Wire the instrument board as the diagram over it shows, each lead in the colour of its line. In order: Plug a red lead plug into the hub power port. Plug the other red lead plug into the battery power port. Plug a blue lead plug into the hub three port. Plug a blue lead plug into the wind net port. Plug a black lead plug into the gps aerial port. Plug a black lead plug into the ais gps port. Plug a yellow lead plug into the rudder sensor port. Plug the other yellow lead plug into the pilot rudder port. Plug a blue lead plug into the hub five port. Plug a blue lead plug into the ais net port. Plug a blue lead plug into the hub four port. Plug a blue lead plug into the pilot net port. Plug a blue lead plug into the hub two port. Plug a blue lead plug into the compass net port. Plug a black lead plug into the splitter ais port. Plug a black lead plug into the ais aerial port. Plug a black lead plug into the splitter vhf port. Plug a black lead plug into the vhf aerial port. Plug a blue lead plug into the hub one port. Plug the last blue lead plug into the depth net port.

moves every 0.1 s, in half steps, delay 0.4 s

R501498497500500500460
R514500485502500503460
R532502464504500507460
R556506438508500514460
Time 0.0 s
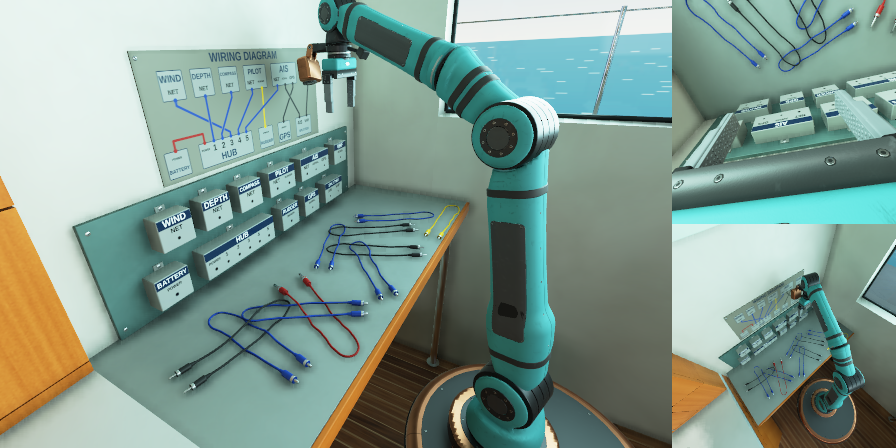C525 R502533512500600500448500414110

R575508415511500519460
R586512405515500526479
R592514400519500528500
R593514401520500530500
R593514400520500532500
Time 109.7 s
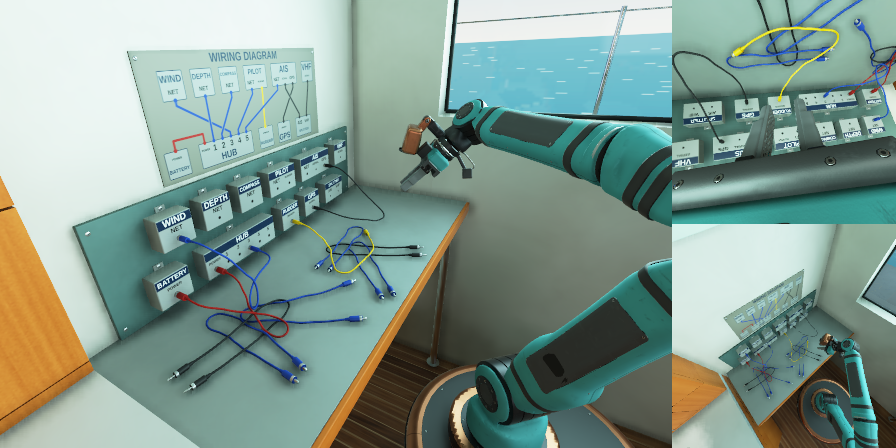C525 R540580475432571516476499403024

R466526535501564502500
R466530534503562500500
R467532535503560500500
R467536535503560500500
R464544536502562501500
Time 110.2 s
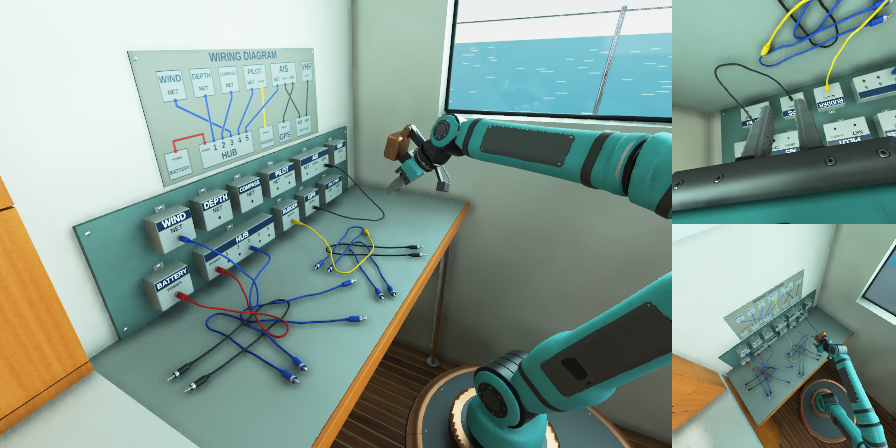C525 R533585483447572545434499424024

R463548537502558501500
R467548533502544501500
R475540527502528501500
R487524515502514501500
hold
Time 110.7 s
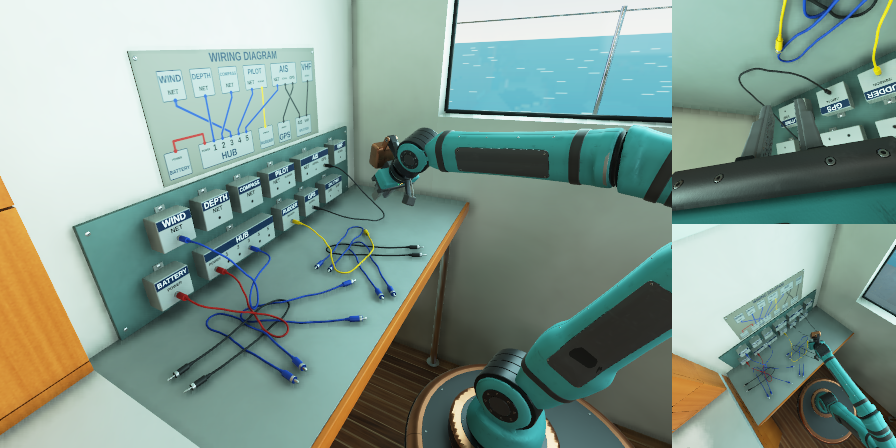C525 R527592490471571564409500458024

hold
hold
hold
R498522508500500500494
R497546514
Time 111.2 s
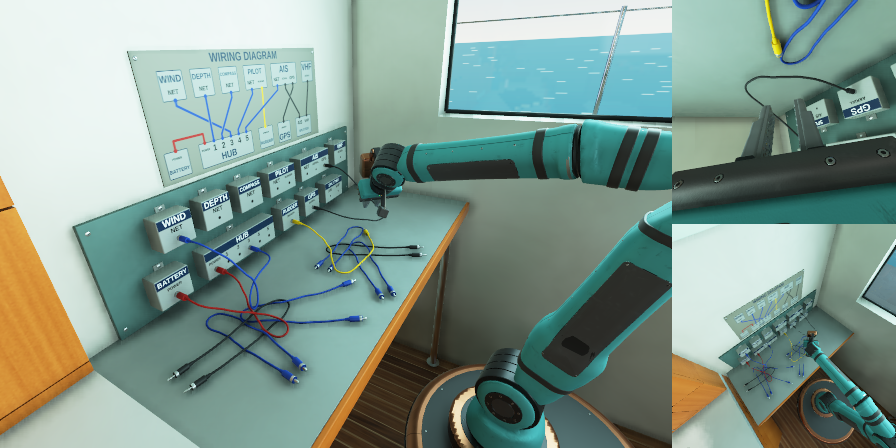C525 R521600495484571569403500478024

R495576523
R494594527500502502500
R493604529
R494606527
R496592520
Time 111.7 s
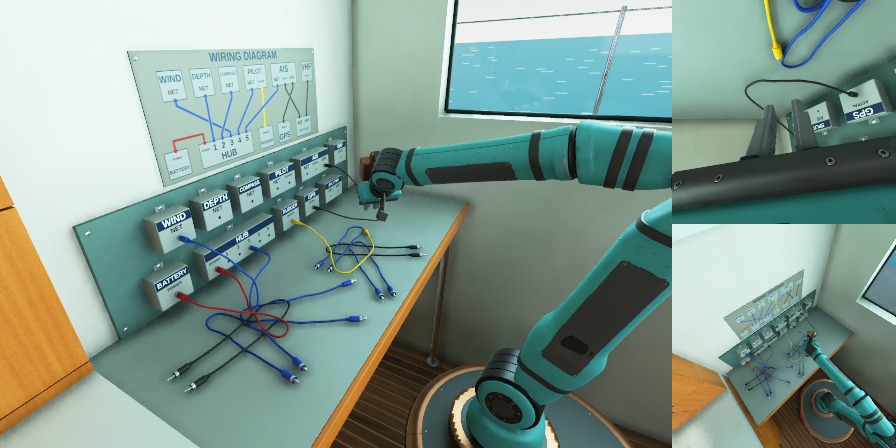C525 R521604496485571569402500478018

R499570512500500500500
R501540504
R502518500
hold
R500500498500500500482
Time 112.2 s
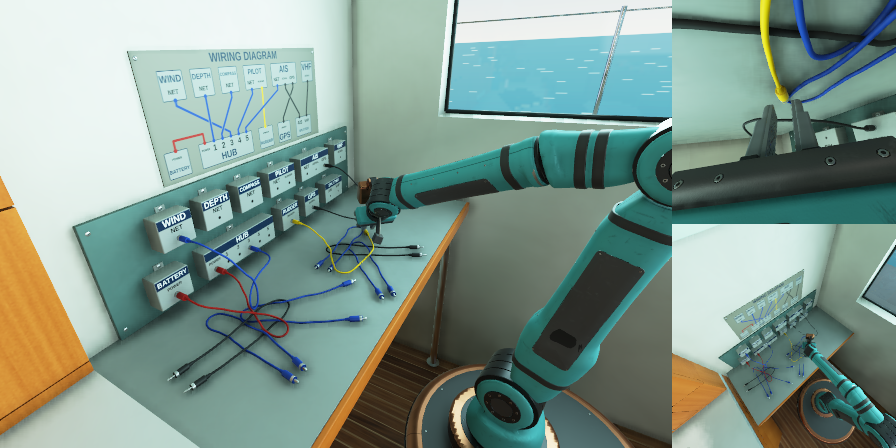C525 R520624501485571569402500479018

hold
hold
hold
hold
hold
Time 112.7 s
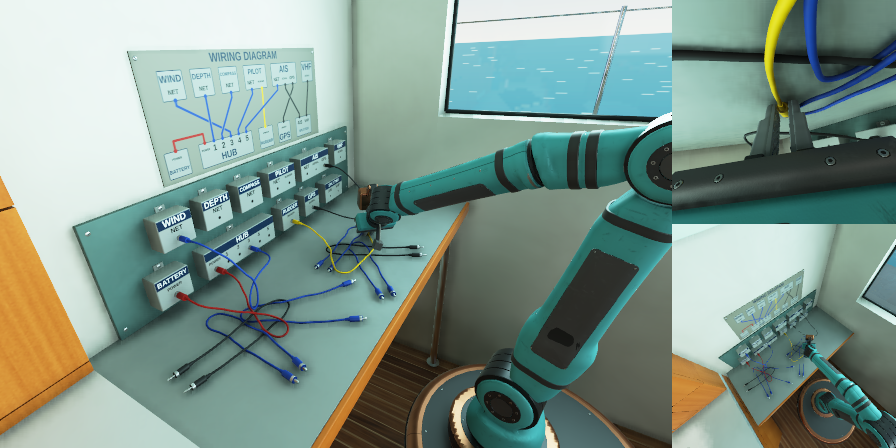C525 R520628502485571569402500479012

R496470499500498500500
R490438500500496500500
R484394499500484500500
R482370498500472500500
R480354497500460500500
R474350497501452502500
R462352493501446503500
R446360488501442503500
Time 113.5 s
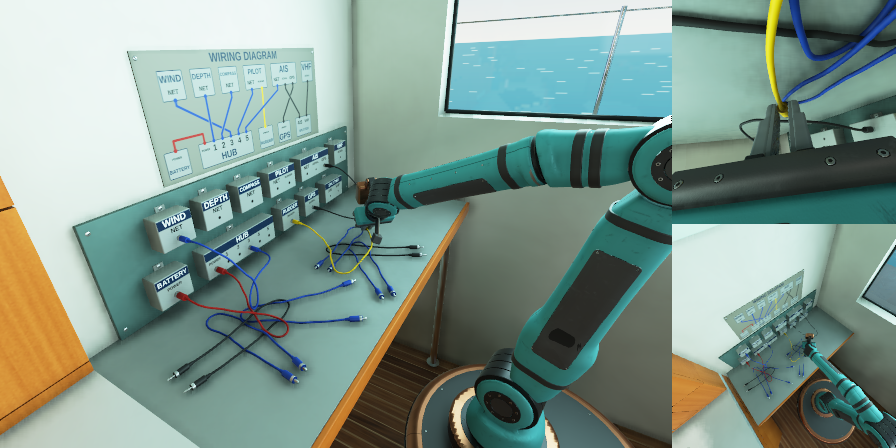C525 R518621502484571569403500477012

R418382481502440501500
R392410474502438501500
R369448469502442501500
R356480470500446503500
R350502484500456503500
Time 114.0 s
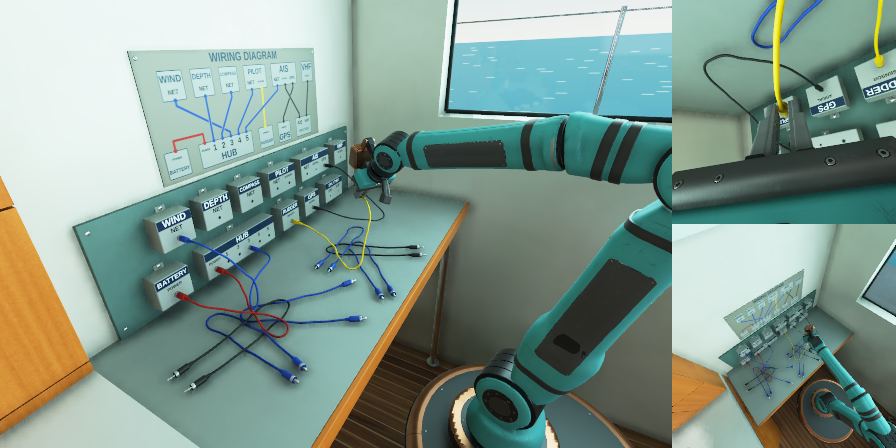C525 R512592501463571560415500448012

R355512502500466503500
R379516518501478502500
R410514524
R448510519
R476504510
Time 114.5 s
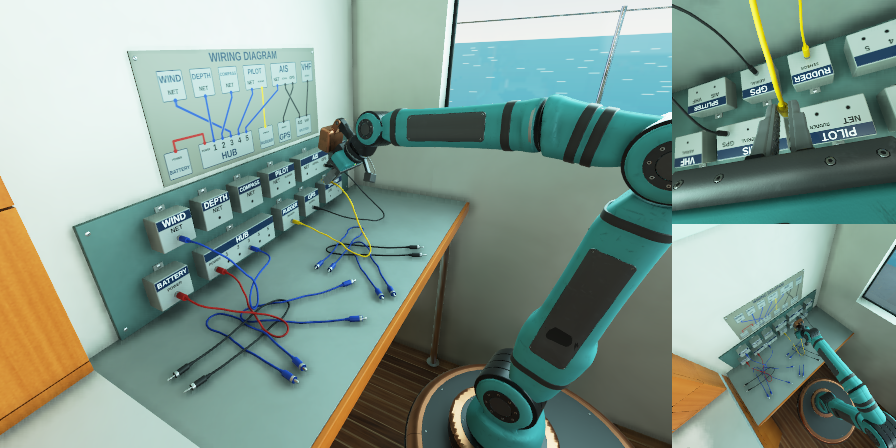C525 R487581496443570542441500420012

hold
hold
hold
hold
hold
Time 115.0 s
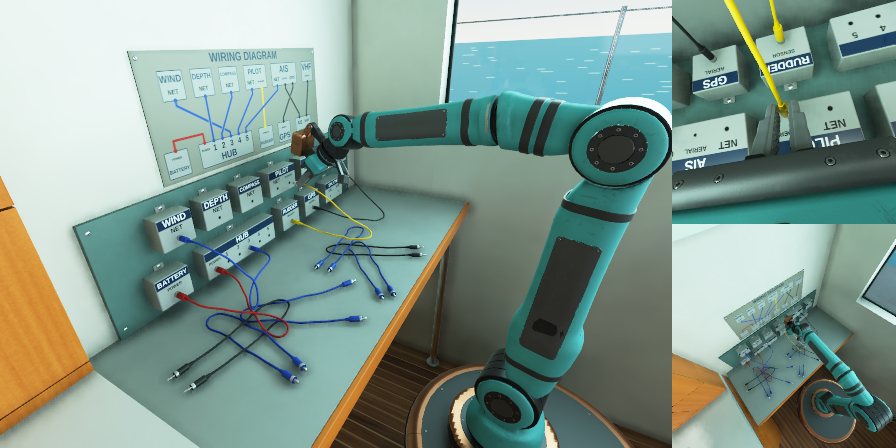C525 R470584500439570537449500414012

hold
R497498499
R494496501
R490496503
R489496504
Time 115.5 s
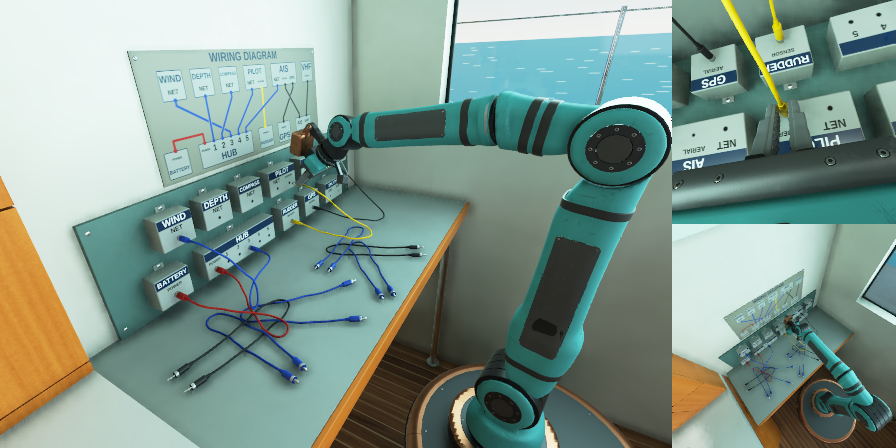C525 R469584500438570537449500414012

R487498505
R487498505
R488498507
R488498507
R486500508
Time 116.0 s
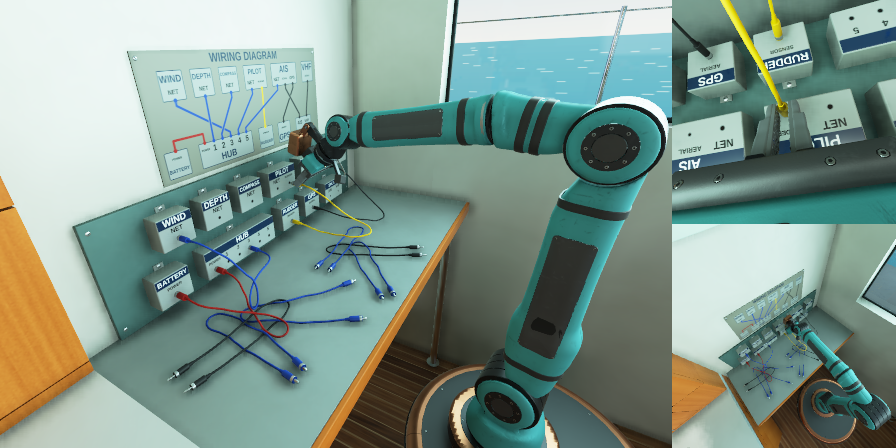C525 R468584501439570537448500414012

R485500509
R481502511
R478504513
R503498498501500502500
hold
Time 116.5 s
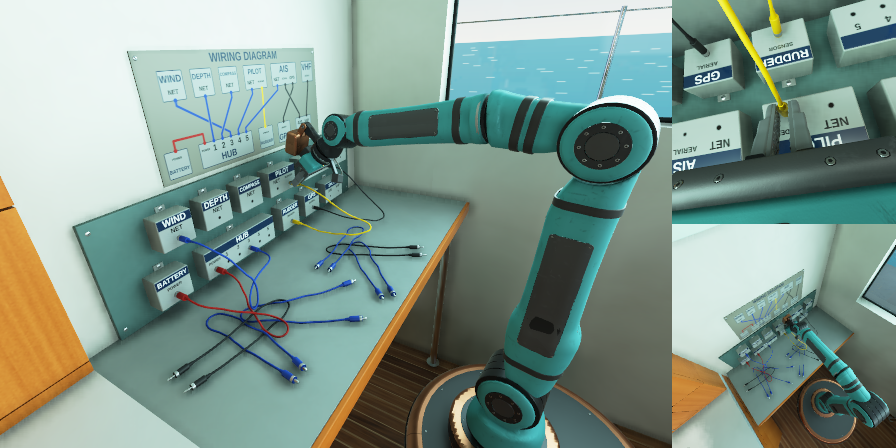C525 R466584502439570537448500414012

hold
hold
hold
hold
hold
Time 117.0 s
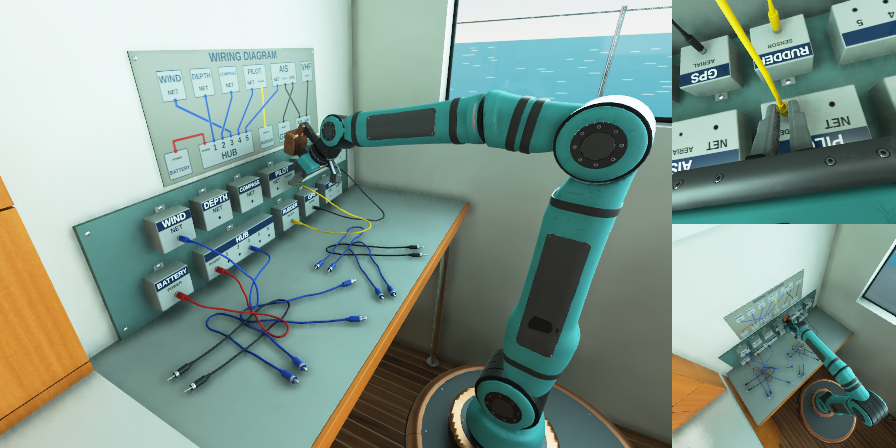C525 R465584502439570537449500414012

hold
hold
R504496495
R502496496499500498512
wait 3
R503496498
R519480489
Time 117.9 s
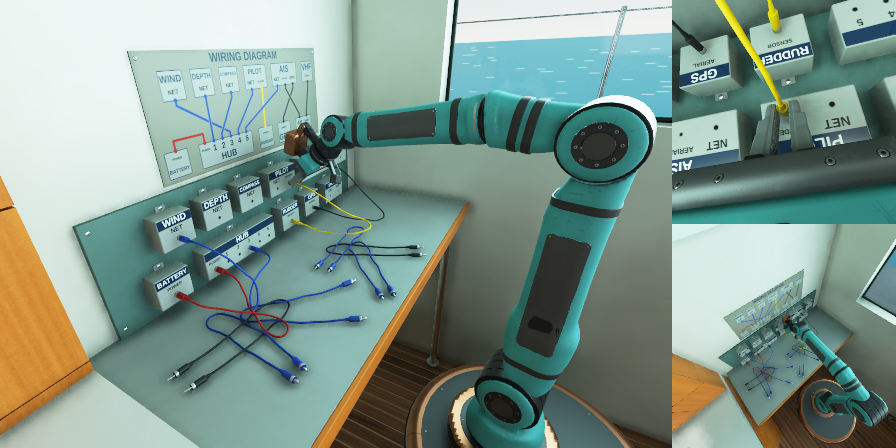C525 R465584502439570537448500414023

R539462476
R565444461500496500500
R582438451500488500500
R596446443500476500500
R603460438500462500500
